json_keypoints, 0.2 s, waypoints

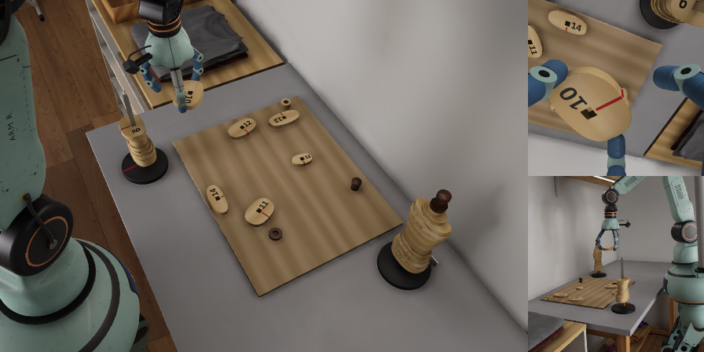R 378 141 297, 1 0 -100, 42 91 0, 81, tips 0 -52 146, 37 22 146, -45 26 146. Base. Camera 3 -503 961, 43 43 -80, 73 -68 2
{"arm": {"points": [376.0, 141.1, 417.3, 356.4, 94.4, 297.2, 398.7, 186.7, 297.3], "thumb": [0.0, -51.8, 146.4], "index": [36.5, 21.5, 145.8], "middle": [-44.8, 26.4, 146.3]}, "base": [0.0, 0.0, 0.000]}

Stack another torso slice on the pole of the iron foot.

{"arm": {"points": [327.4, 226.5, 439.9, 329.6, 184.2, 319.7, 327.7, 270.3, 320.2], "thumb": [0.0, -46.0, 145.9], "index": [36.8, 21.6, 146.2], "middle": [-39.6, 19.2, 145.6]}, "base": [0.5, 0.0, 0.000]}
